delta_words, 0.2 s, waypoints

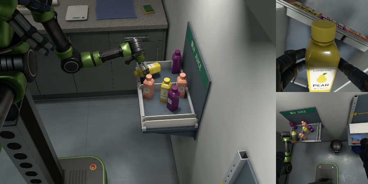R -234 386 591, 61 75 26, 20 17 -97, 126, tips 0 -75 146, 12 74 147, -12 74 147. L 33 1089 1207, 31 95 1, -39 11 91, 45, tips 0 30 144, 12 -32 146, -12 -31 147. Base. Camera 2090, 0 73 69, 100 0 0

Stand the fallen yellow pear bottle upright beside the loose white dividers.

R right 0 tipaway 0 L left 50 up 7 near 44 tipnear 9 ccw 8 tipright 3 close 15t500475492i500522494m500521494
